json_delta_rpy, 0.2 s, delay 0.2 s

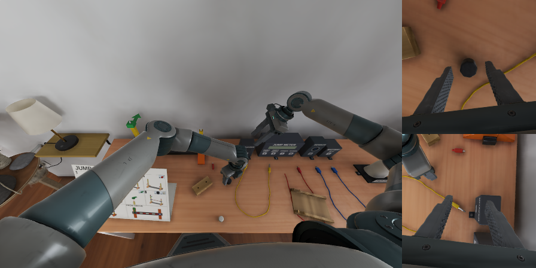R 540 -368 243, 9 37 -93, 97 -24 0, 61. L 423 -224 37, 0 0 -100, 38 -92 0, 60. Base. Head -9 48. Camera 133 -16 789, 66 -10 -75, -15 -99 0

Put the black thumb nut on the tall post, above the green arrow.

{"left": {"position": {"x": 0.0, "y": 0.0, "z": -1.4}}}
